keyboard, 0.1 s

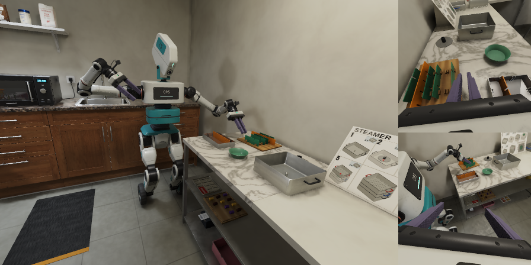R -393 146 1155, 73 66 16, 3 20 -98, 128. L 339 372 1210, 37 66 -66, -87 0 -49, 16. Base. Camera 466, 2 31 95, 100 -5 0

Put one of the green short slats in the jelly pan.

L> d17 s3
